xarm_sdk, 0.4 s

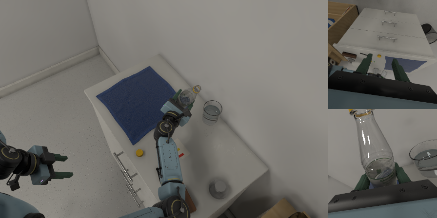R 657 -429 130, 95 -28 -16, -32 -86 -41, 58. L 264 -71 173, 34 -44 -83, 79 61 0, 55. Camera 10 -444 1006, 54 9 -83, 18 -98 1
right.set_servo_cartesian([657.4, -429.1, 129.9, -110.8, -64.1, -87.5])
right.set_gripper_position(451)
left.set_servo_cartesian([264.2, -70.5, 173.0, 180.0, 33.8, 127.7])
left.set_gripper_position(424)

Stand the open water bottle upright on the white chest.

right.set_servo_cartesian([621.9, -437.4, 133.4, -156.6, -79.6, -43.5])
right.set_gripper_position(424)
left.set_servo_cartesian([263.9, -70.5, 173.1, 180.0, 33.8, 127.7])
